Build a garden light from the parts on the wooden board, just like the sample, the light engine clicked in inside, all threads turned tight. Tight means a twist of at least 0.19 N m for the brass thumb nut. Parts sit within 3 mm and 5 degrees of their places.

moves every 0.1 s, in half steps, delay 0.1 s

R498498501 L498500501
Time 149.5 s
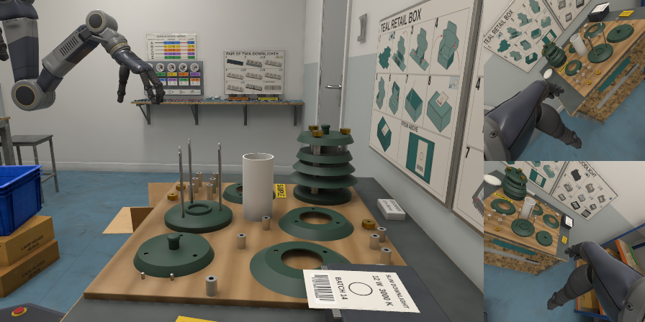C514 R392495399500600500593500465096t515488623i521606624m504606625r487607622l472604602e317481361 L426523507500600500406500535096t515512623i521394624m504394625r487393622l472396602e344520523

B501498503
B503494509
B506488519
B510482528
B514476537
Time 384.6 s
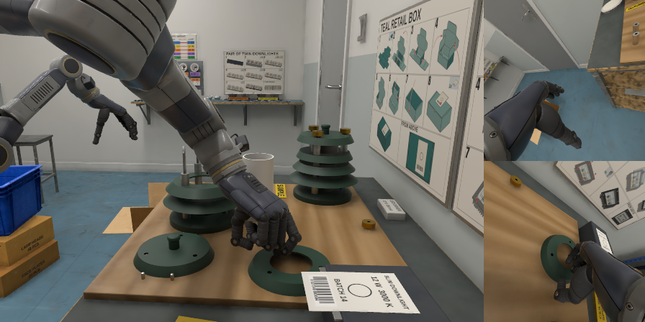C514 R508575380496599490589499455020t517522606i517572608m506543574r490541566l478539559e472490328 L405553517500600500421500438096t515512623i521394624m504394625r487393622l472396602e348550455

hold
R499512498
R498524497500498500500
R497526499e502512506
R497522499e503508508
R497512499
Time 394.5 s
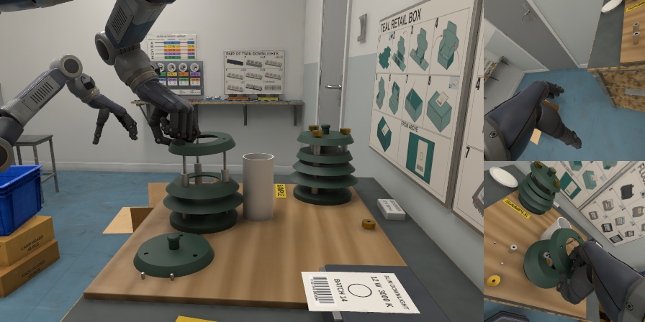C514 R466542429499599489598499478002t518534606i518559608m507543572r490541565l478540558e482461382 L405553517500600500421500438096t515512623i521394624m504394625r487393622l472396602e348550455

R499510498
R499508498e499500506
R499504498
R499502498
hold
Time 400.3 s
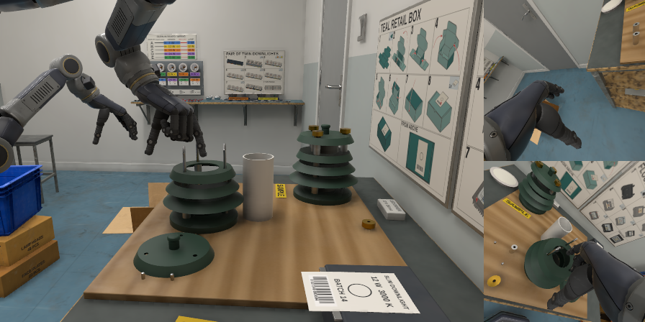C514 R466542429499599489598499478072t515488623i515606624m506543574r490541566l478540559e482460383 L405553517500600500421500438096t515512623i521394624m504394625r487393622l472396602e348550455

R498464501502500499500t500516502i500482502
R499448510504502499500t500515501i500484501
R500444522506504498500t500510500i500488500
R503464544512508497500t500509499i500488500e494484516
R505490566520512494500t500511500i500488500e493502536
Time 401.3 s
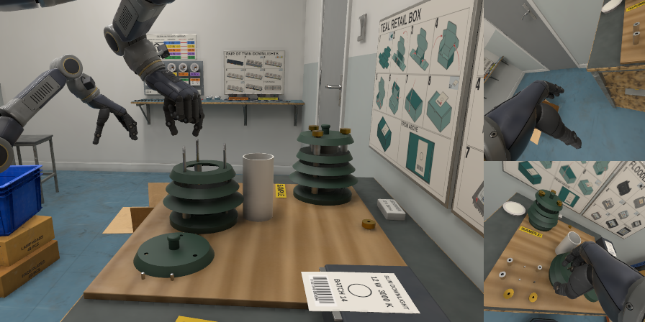C514 R469536452505599511594499465022t515520625i515570626m506543574r490541566l478540559e479461394 L405553518500600500421500438096t515512623i521394624m504394625r487393622l472396602e348550455

R505540569521512491500t500502500i500498500e481534551
R506540568521514491500t500504499i500496499
R505542566518512491500t501511498i501492498m500500497r500500498l500500498
R504548560516510492500t500501500i500501500m500501500r500500501l500499500
R503556551516510492500i499504501m500500501
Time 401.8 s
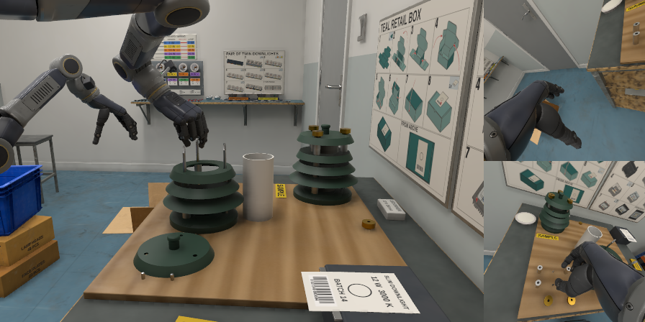C514 R471548472515595528589499454011t516528624i516564624m506543574r490541565l479540559e473472408 L405553518500600500421500438096t515512623i521394624m504394625r487393622l472396602e349550455

R503560534513506494500e474542534
R502560518508504497500e479538523
R499548506e488532510
R499532498e493522504
R501514497
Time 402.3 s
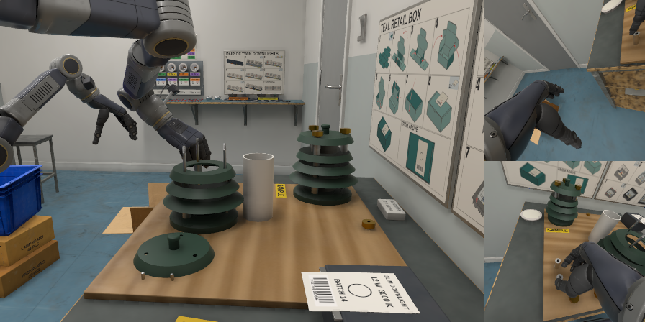C514 R472563481521591535586500448015t515526624i515568625m506543574r490541566l479539559e467483415 L404553518500600500421500438096t515512623i521394624m504394625r487393622l472396602e348550455

R499504498
R498502497
hold
hold
R499498498
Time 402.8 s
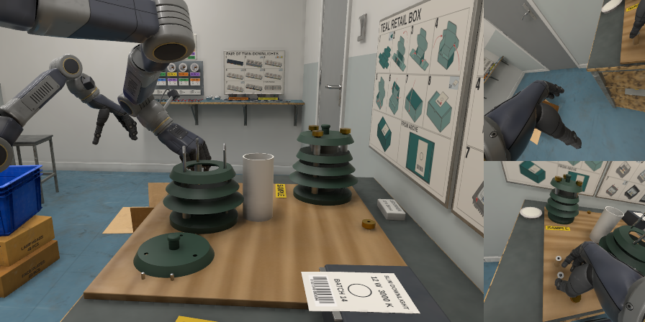C514 R472566481521591535586500449015t515526624i515568625m506543574r490541566l479539559e467485415 L404553518500600500421500438096t515512623i521394624m504394625r487393622l472396602e348550455

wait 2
R501510497
R501520497499498498500
R501522497
R501516497
R499510498e499522496
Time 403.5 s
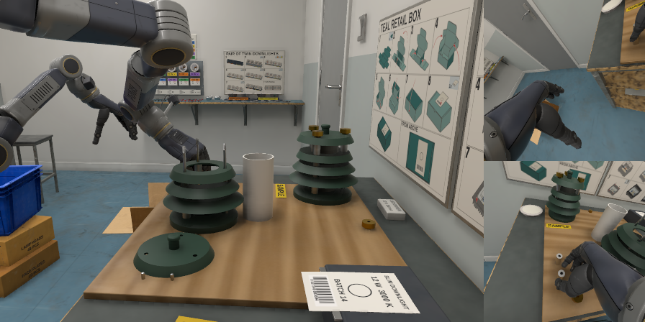C514 R472570481521591535586499449015t515526624i515568625m506543574r490541566l479539559e466487416 L405553518500600500421500438096t515512623i521394624m504394625r487393622l472396602e348550455

R499504498e502524492
hold
hold
R499500498
hold
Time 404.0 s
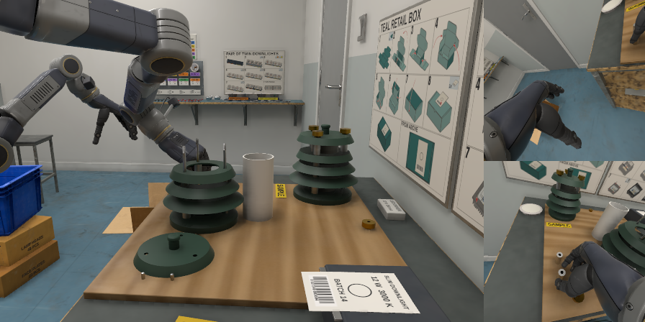C514 R472571481521591535586499449015t515526624i515568625m506543574r490541566l479539559e466491415 L405553518500600500421500438096t515512623i521394624m504394625r487393622l472396602e348550455

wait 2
Rt500505500i500495500
hold
Rt500505500i500495500
Rt500504500i501494500
Rt500504500
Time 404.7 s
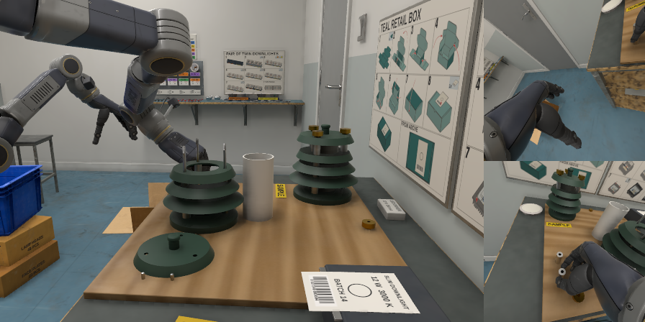C514 R472571481521591535586499449008t515530624i515563626m506543574r490541566l479539559e466491415 L404553518500600500421500438096t515512623i521394624m504394625r487393622l472396602e348550455

Rt500504500i501494500
Rt499500500i500498500
Rt500504499i500494498m500500499r500500499
Rt501509497i501491496m500500497r500500497l501501498
Rt502512496i502489496
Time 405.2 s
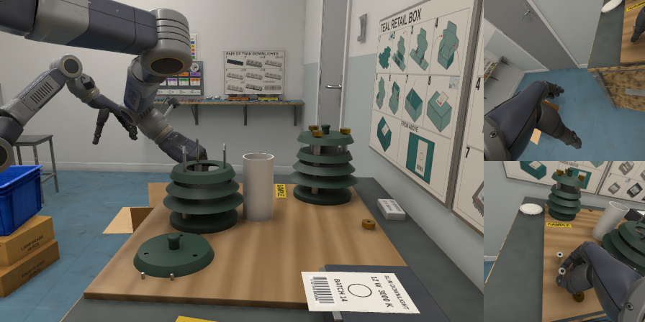C514 R472571481521591535586499449004t515532625i516559626m506543574r490541566l479539559e466491415 L404553518500600500421500438096t515512623i521394624m504394625r487393622l472396602e348550455

Ri501491497m500500497r500500497l501501497e501514494
Rt501512497i501490497m500500497r500500497e502538482
Rm500500497r500500497l500500498e501556473
Ri502489496m500500497r500500497l500500498e495562474
Re491562475
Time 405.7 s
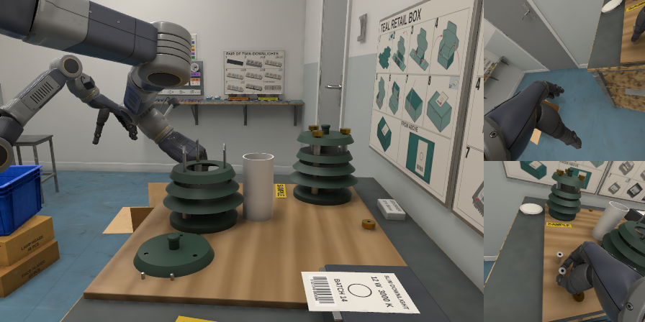C514 R472571481521591535586500449002t515533624i516558625m506544570r490541562l479540556e466498411 L404553518500600500421500438096t515512623i521394624m504394625r487393622l472396602e348550455

R499498498m500500497r500501497l500501498e485560477
Re480558477
Rt501512496m500500497r500501497l500501498e475556480
Re472554483
Rm500500497r500501498l500501498e468552485
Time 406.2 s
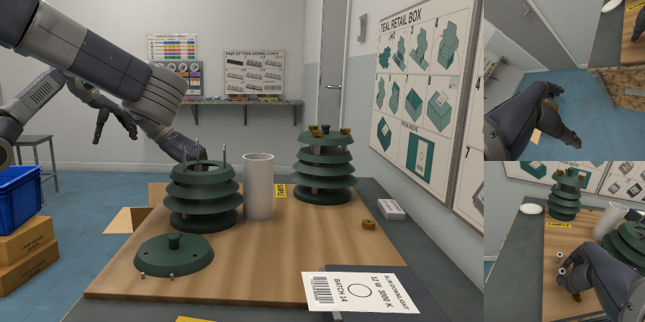C514 R472571481521592534586500449003t515533624i516558625m506544566r490541558l478541553e462514405 L404553518500600500421500438096t515512623i521394624m504394625r487393622l472396602e348550455

Re465550487
Re463546488
Re460542490
Re457538493
R499494498e463530495
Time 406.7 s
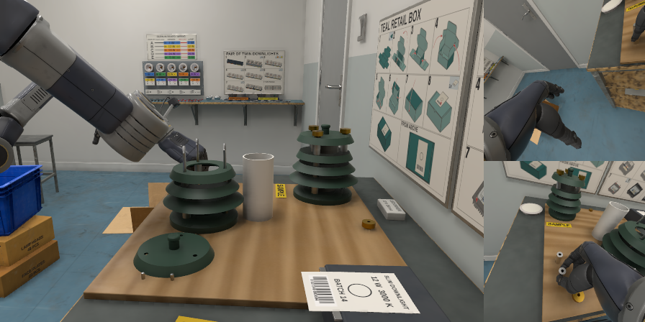C514 R472571481521592535586500449002t515533624i516558625m506544563r490542556l478542551e452527401 L405553518500600500421500438096t515512623i521394624m504394625r487393622l472396602e348550455

R499474498e484512501
R500450493e507496500
R507426481502492499500
R513418465500482500500
R521426441500472500500
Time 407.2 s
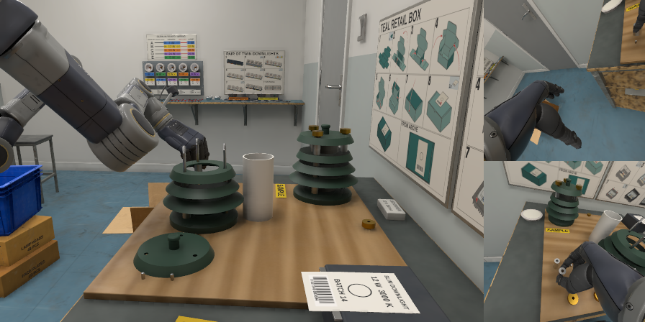C514 R472561479520591536587499452002t515533624i516558625m506544563r490542556l478542551e450530399 L404553518500600500421500438096t515512623i521394624m504394625r487393622l472396602e348550455

R527436425500464500500
R530442418500458500500e522514399
R530446415500456500500e514510397
R530448415500458500500e502510401
R529448416500458500500e494506408
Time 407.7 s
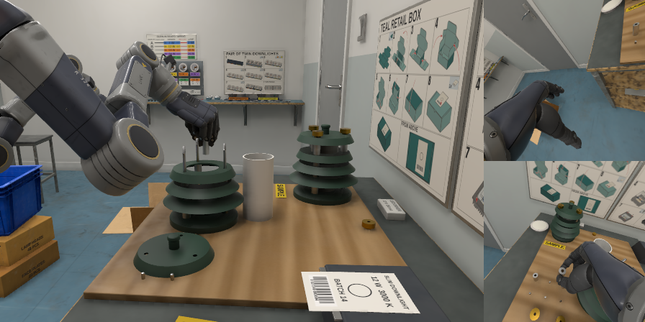C514 R480543460507591540599500484002t515533624i516558625m506544563r490542556l478542551e456534375 L405553517500600500421500438096t515512623i521394624m504394625r487393622l472396602e348550455

R529448416500458500500e493500413
R531446417500458500500
R531446417499456498500
R531450417499456498500
R528462419500458500500
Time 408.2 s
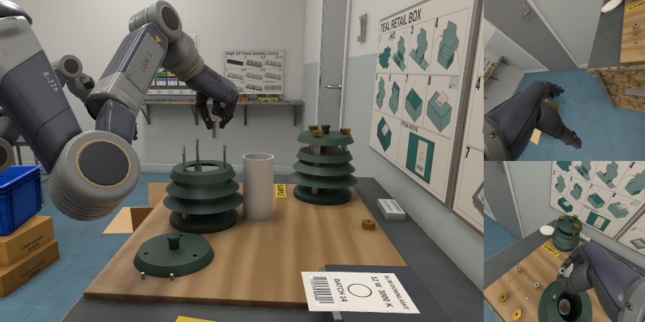C514 R488528437491591540597499525002t515533624i516558625m506544563r490542556l478542551e454534352 L405553517500600500421500438096t515512623i521394624m504394625r487393622l472396602e349550455

R524482431500464500500
R512508461500480500500e484500472
R502526489e481508489
R497520499498498501500e486510500
R497508499e495504503
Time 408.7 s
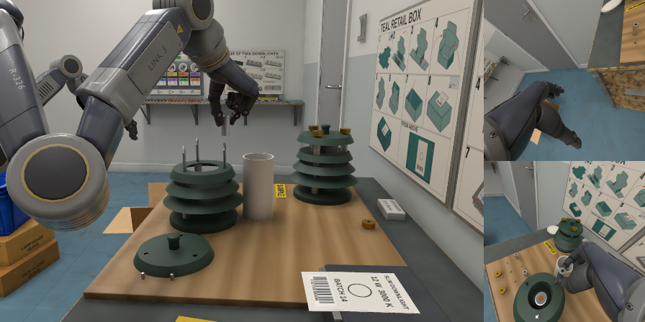C514 R493526423481591536588499548002t515533624i516558625m506544563r490542556l478542551e451533341 L405553517500600500421500438096t515512623i521394624m504394625r487393622l472396602e349550455

Re498500501
hold
hold
hold
R496502501
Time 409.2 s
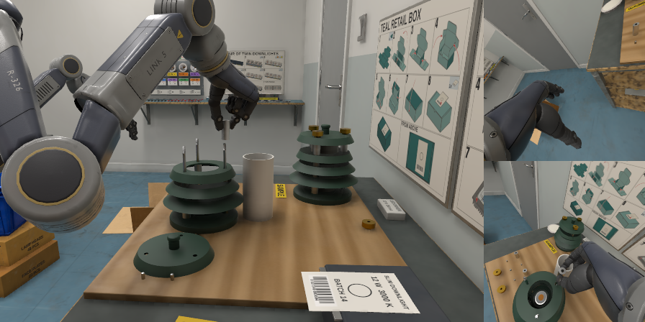C514 R493528423481592535588500548002t515533624i516558625m506544563r490542556l478542551e450533342 L405553517500600500421500438096t515512623i521394624m504394625r487393622l472396602e348550455

R494506502t502511497m500501500r499501499
R494506502
R497506499
R499508498
R497510499
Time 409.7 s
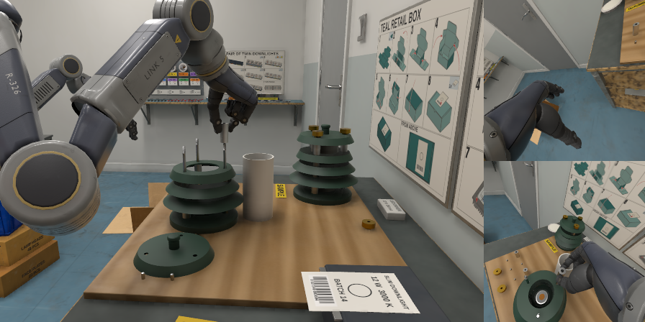C514 R492529423481592535588500548003t516533624i516558625m506545563r489543556l478542551e448534342 L405553517500600500421500438096t515512623i521394624m504394625r487393622l472396602e348550455

R497510499
R497508499
R497504499
R497502499
hold
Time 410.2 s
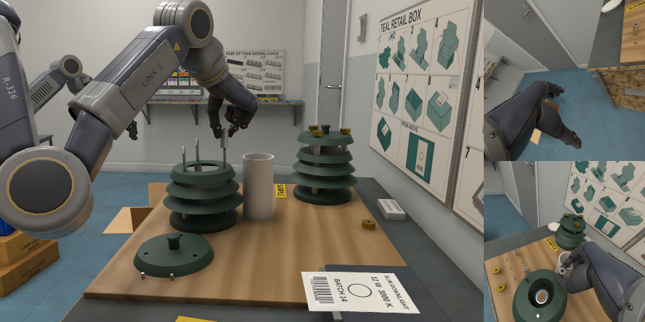C514 R492532423481592535588500548003t515533624i516558625m506545563r489543556l478542551e446536342 L405553517500600500421500438096t515512623i521394624m504394625r487393622l472396602e348550455

R499500498
hold
hold
R497520499t502515495i502488496
R498542501t503522492i503481493r500500501
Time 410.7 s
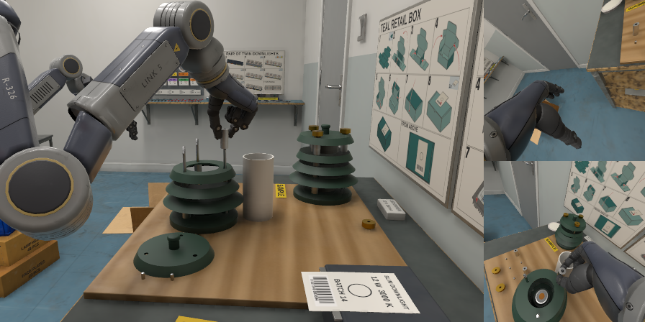C514 R492532423481592535588500548003t516533624i516558625m506545563r489543556l478542551e446536342 L405553517500600500421500438096t515512623i521394624m504394625r487393622l472396602e348550455

R498548501t503523491i503480491
R497538499i504478491
R497522499e483510499
R497508499
hold
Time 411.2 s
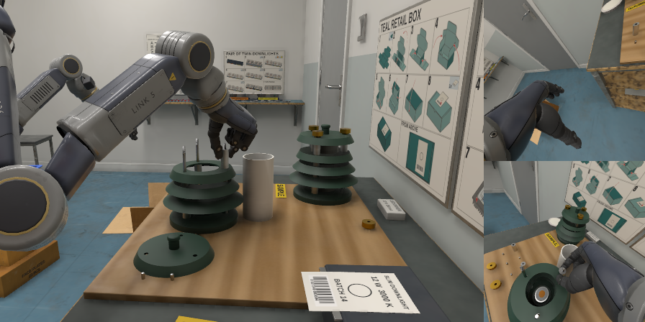C514 R492542423481592535588500548002t516534624i516558625m506545563r490543556l478542551e437541344 L405553517500600500421500438096t515512623i521394624m504394625r487393622l472396602e348550455

R498500501
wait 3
L497496499
R497502499e489494502 L497490499e500490500
Re482490505 L498482501e500480500
Re477486508 L498476501e500474500
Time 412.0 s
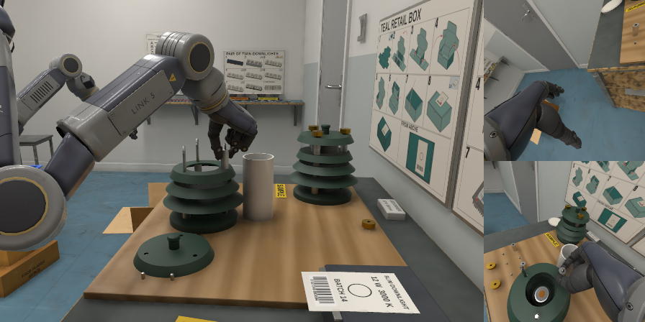C514 R492543423481591535588500548002t516534624i516558625m506545563r490543556l478542551e436541344 L405551517500600500421500438096t515512623i521394624m504394625r487393622l472396602e349549456

Re475482509 L499472498e500470500
Re472478509 L499466498e500466500
Re470476513 L499464498e500464500
Re468474514 L497462499e500462500
Re468472514 L497460499e500460500
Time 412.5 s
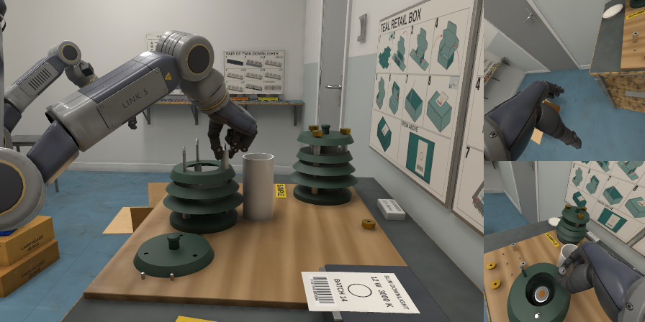C514 R492543423481591535588500548002t516534624i516558625m506545563r490543556l478542551e429535346 L405543517500600500421500438096t515512623i521394624m504394625r487393622l472396602e349541455

Re469470515 L498460501e500460500
Re472470516 L498462501e500460500
Re476472514 L499464498e500464500
R500500500e480476513 L499468498e500470500
Re483480511 L499474498e501474502
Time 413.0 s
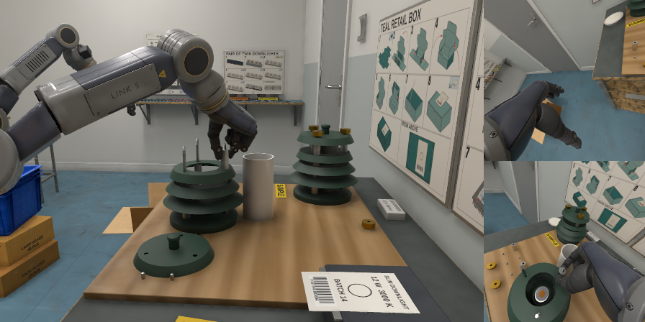C514 R492543423481591535588500548002t516534624i516558625m506545563r490543556l478542551e421527350 L405532517500600500421500438096t515512623i521394624m504394625r487393622l472396602e348530455

Re488484508 L497478499e501480502
R497498499 L497484499e501486502
Le501492502
L500498500
hold
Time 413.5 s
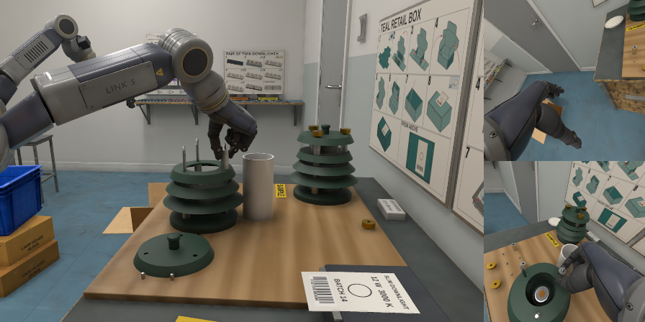C514 R492543423481592535588500548002t516534624i516558625m506545563r490543556l478542551e418523353 L404528517500600500421500438096t515512623i521394624m504394625r487393622l472396602e348525455

hold
Rt502520493i503480492r500500499
Rt501509497i502491497
Rt500499500i501500500r500500501
Rt500498500i500502500r500500501
Rt500498500i499503500
Rt500497500i499504500
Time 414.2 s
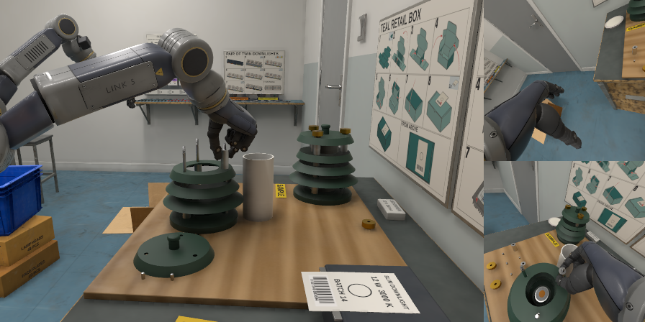C514 R492542423481592535588500548005t515532624i516559626m506545563r490543557l478542551e418523353 L405528517500600500421500438096t515512623i521394624m504394625r487393622l472396602e348525455

Rt500493500i499508500m500500502r500500502l500499501
Rt500495500m500500504r500500504l501498505
Rm500499504r500498506l500499504
Rt500499500m500499507r500499504l500499503
Rm500500504l501498503
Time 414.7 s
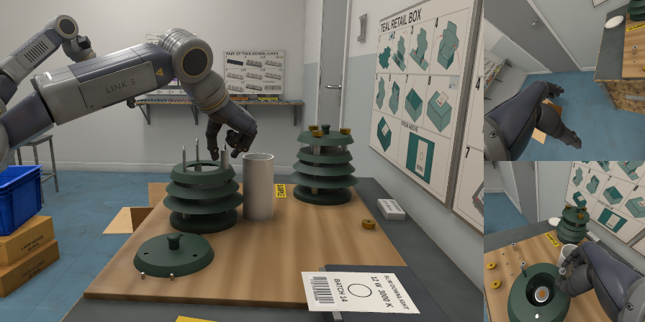C514 R492542423481592535588500548015t515526624i515568626m507544566r490542561l478540555e418523353 L405528517500600500421500438096t515512623i521394624m504394625r487393622l472396602e348525455

R499484498m500501504r500500502l501498503
R500464500m500500502r500500502
R496446512m500500502r500500502
R493438529m500500502r500499501l500501501
R490464554r500499501
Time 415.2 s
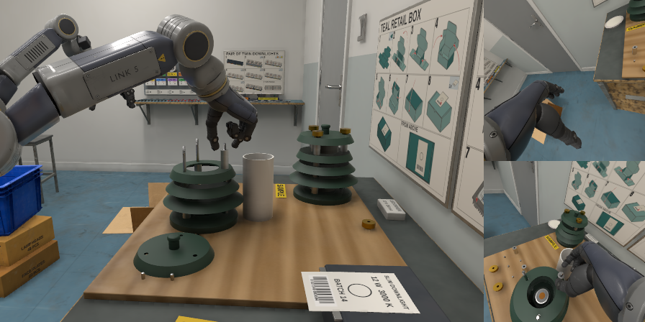C514 R492536424481592535588500548015t515526624i515569626m507544572r490541565l479538558e423522350 L405528517500600500421500438096t515512623i521394624m504394625r487393622l472396602e348525455

R487502578m500500502r500499501l500501501e548488507
R486528588e540492517
R486536588e534494526
R486540588e534494530
R485540586502500499500e536492536
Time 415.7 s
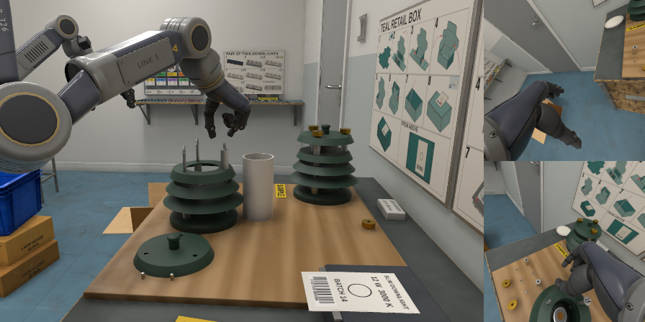C514 R489536445480592535587500548015t515526624i515568626m507544574r490540566l478539559e437519353 L405528518500600500421500438096t515512623i521394624m504394625r487393622l472396602e348525455

R485540586e536490541
R485540586e538486547
R487544585
R489548581
R490560564
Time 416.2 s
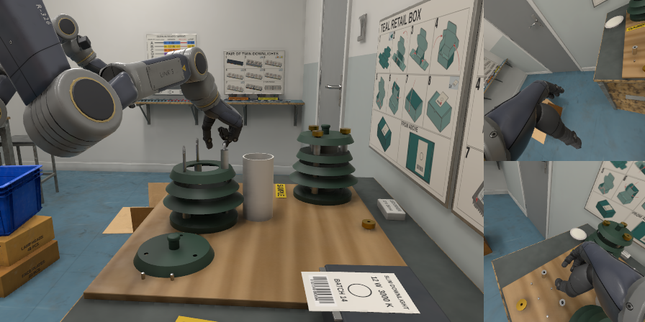C514 R485547469480592535587500549015t515526624i515568626m507544574r490540566l478539559e447515365 L405528517500600500421500438096t515512623i521394624m504394625r487393622l472396602e348525455

R493570543
R495564522
R498550504
R499530496
R499512496
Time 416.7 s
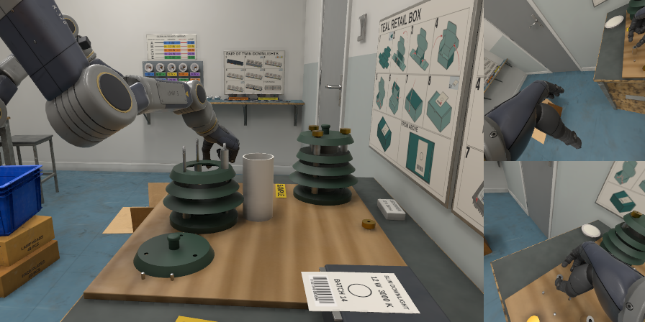C514 R484564481480591535587500549015t515526624i515568626m507544574r490540566l478539559e448515373 L405528518500600500421500438096t515512623i521394624m504394625r487393622l472396602e348525455

R499504498
hold
hold
R501510497
R499522496501498502500
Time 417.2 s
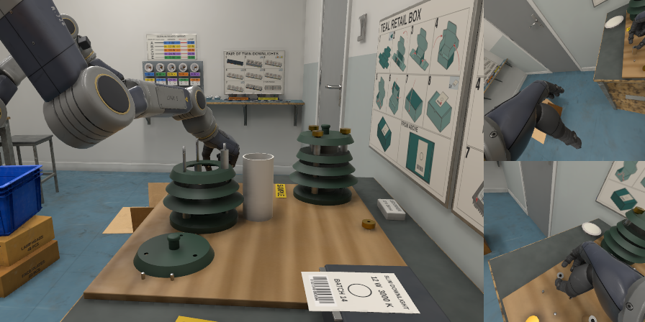C514 R484565481481591536587500549015t515526624i515568626m507544574r490540566l478539559e447515374 L405528518500600500421500438096t515512623i521394624m504394625r487393622l472396602e348525455

R498524497
R499520498500500500500e507496503
R497512499
hold
R499500498
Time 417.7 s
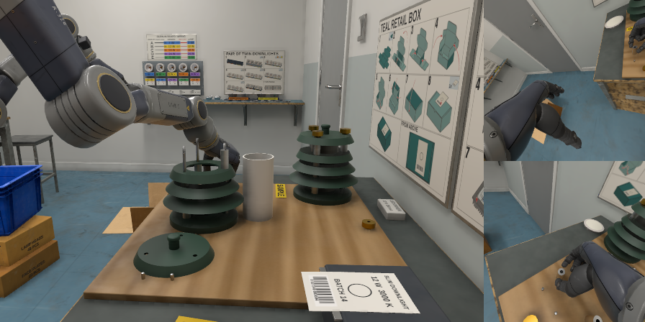C514 R484571480480591536587500549015t515526624i515568626m507544574r490540566l478539559e448515374 L405528518500600500421500438096t515512623i521394624m504394625r487393622l472396602e348525455

hold
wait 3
R498498501
hold
hold
hold
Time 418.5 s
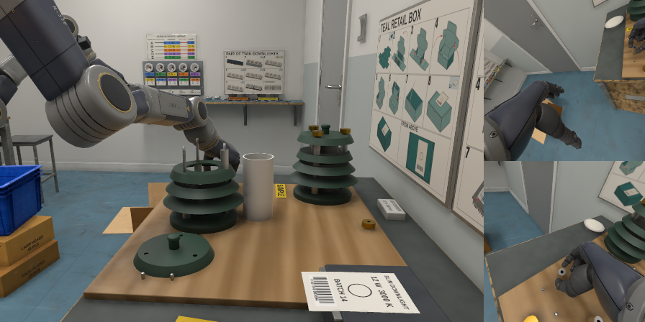C514 R484571481480591535587500549015t515526624i515568626m507544574r490540566l478539559e448515374 L405528518500600500421500438096t515512623i521394624m504394625r487393622l472396602e348525455

Rt500504500i500494500
hold
Rt500504500i501493500
Rt500504500i501493500
Ri501494500
Rt500504500i501494500
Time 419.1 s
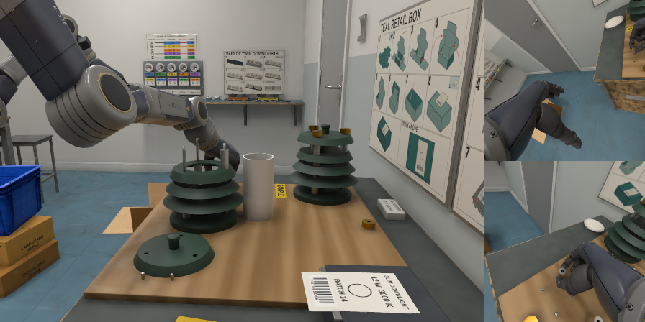C514 R484571481480591536587500549006t515531624i516560626m507544574r490540566l478539559e448515374 L405528518500600500421500438096t515512623i521394624m504394625r487393622l472396602e348525455

Rt500501500i500497499
Rt501506498i501493497m500500499r500500499
Rt501510497i501490496m500500497r500500497l501500497
Rt501512496i502489496
R499488498m500500497r500500497
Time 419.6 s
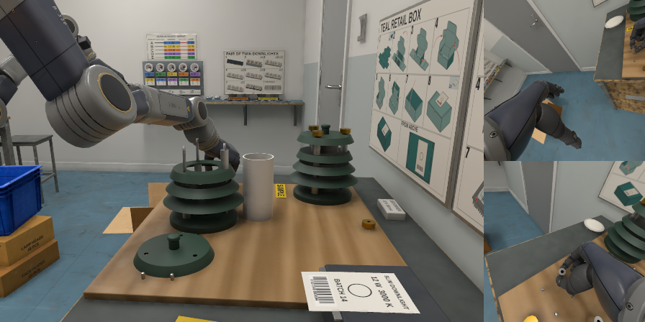C514 R484571481480591535587500549004t515531624i516557625m507544572r490540564l479539558e448515374 L405528518500600500421500438096t515512623i521394624m504394625r487393622l472396602e348525455

R499466498m500500497r500500497l501501498
R497442492500496500500m500500497l501501498
R497424481500490500500m500500497r500500497l500500498
R496418464500482500500t502511497i501489496m500500497r500500497l500500498
R494420447500470500500e520488451
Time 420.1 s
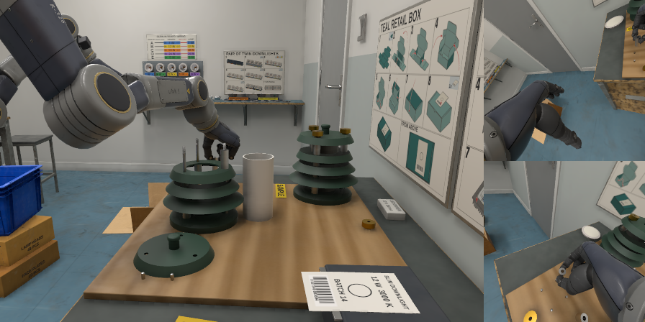C514 R483558478478591535585500553003t515532624i516557625m507544568r490540560l479540554e449514371 L405528518500600500421500438096t515512623i521394624m504394625r487393622l472396602e348525455

R490426435500462500500m500500497r500501498l500501498e524482441
R490432427500458500500e519480442
R489434426498456501500m500500497r500501498l500501498
R489434426499454503500
R489436426499454503500
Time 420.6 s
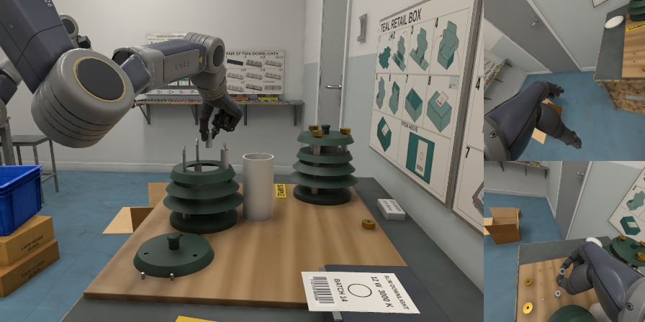C514 R481538459468592524560500580003t515532624i516557625m507544564r490541557l478541551e453511356 L405528517500600500421500438096t515512623i521394624m504394625r487393622l472396602e348525455

R489434426500456500500m500501499r499502499l500501500
R488442427500456500500
R488456427498456501500
R491480443499466503500
R496510472499484503500
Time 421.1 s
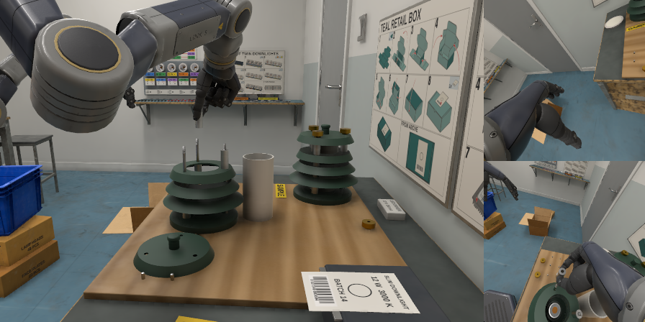C514 R478524439461592510524500597004t515532624i516557625m507545563r490543556l478542551e457504346 L405528517500600500421500438096t515512623i521394624m504394625r487393622l472396602e348525455

R497522492e498502497
R497516499500498500500
hold
hold
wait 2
R497504502
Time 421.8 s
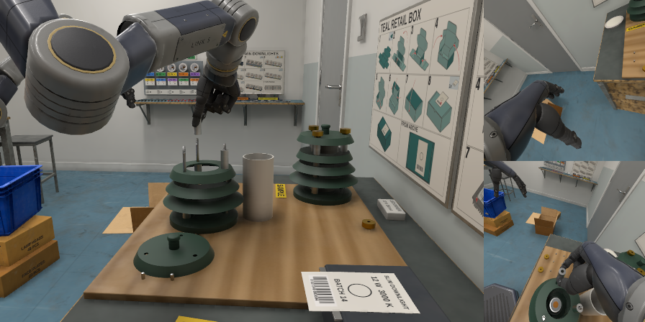C514 R478527437460591508519500598004t515532624i516557625m507545563r490543556l478542551e457504344 L405528517500600500421500438096t515512623i521394624m504394625r487393622l472396602e349525455

R495508503
R497508502
R497506499
R497508499
R497510499
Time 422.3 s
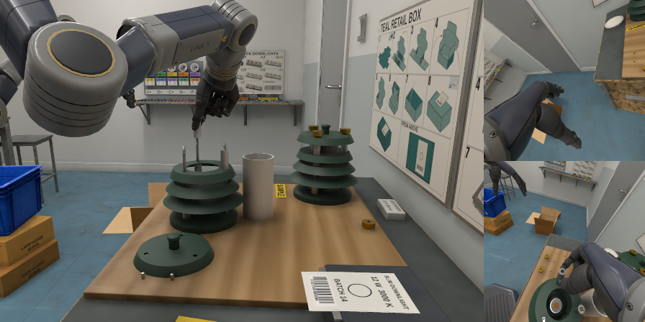C514 R477530437460591508519500598004t515532624i516557625m507545563r490543556l478542551e456505344 L405528517500600500421500438096t515512623i521394624m504394625r487393622l472396602e348525455

R499510498
R499508498
R499506498
hold
R497500499
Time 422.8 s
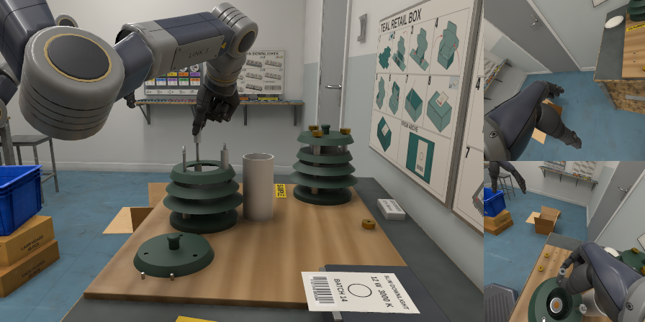C514 R478532437460591508519500598004t515532624i516557625m507545563r490543556l478542551e455506345 L405528517500600500421500438096t515512623i521394624m504394625r487393622l472396602e348525455

R497500499
hold
hold
R497520499t504517495i503484494
R497542499t504522492i504479491
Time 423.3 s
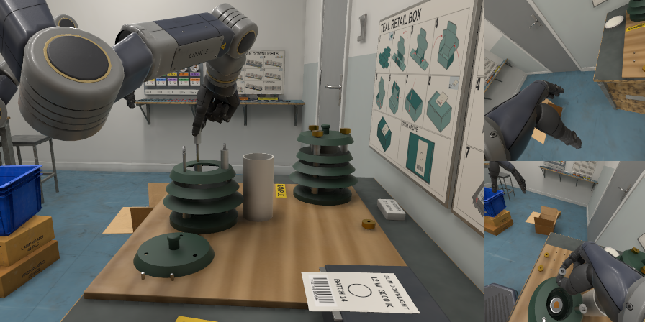C514 R478533437460591508519500598004t515532624i516557625m507545563r490543556l478542551e455506345 L405528517500600500421500438096t515512623i521394624m504394625r487393622l472396602e348525455

R500546500
R500536500i504478491
R499522498
R499508498
hold
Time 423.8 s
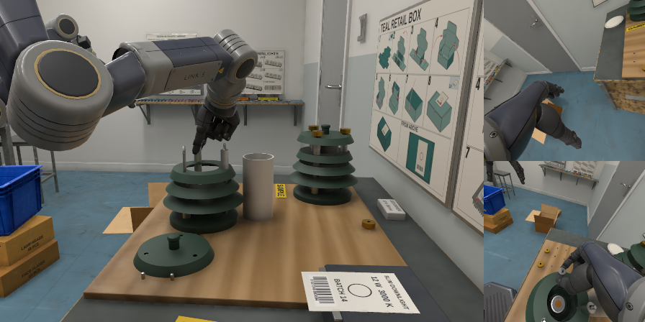C514 R478542437460591508519500598003t516533624i516556626m507545563r490543556l478542551e451509346 L405528517500600500421500438096t515512623i521394624m504394625r487393622l472396602e349525455

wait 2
Rt501511497i502489496
Rt499500500i500499500
Rt500499500i500501500
Rt500498500i499503500
Rt501497499i500504499
